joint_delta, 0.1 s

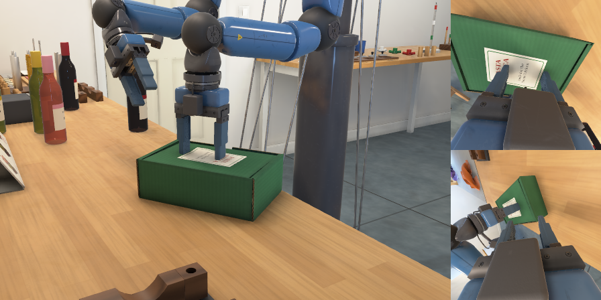R joints -20 16 83 42 -86 8, 492 93 184, -6 68 -73, 21 -70 -68, 50. L joints 7 0 97 0 -96 26, 440 259 92, 2 1 -100, 54 -84 0, 69. Torso joints 811. Base. Camera 859 1027 371, -50 -81 -30, -85 52 0

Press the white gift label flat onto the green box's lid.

R499501500500500501500 L508503502505485493507 B500500500
